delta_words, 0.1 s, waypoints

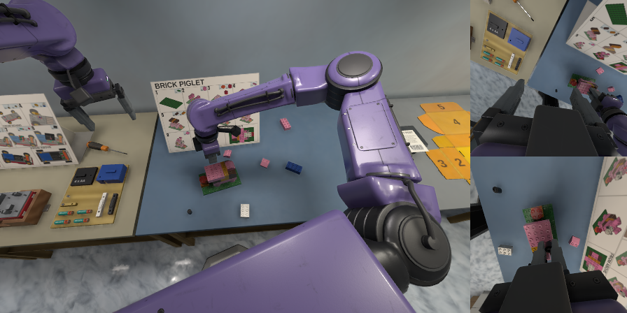R -82 552 348, 1 100 0, -31 0 95, 14. L -329 356 346, 0 100 0, 92 0 38, 94. Base. Camera 695, 0 84 54, 100 0 0

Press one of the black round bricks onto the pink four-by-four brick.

R left 27 down 11 near 8 tipaway 0 close 14 L right 1 B500500500
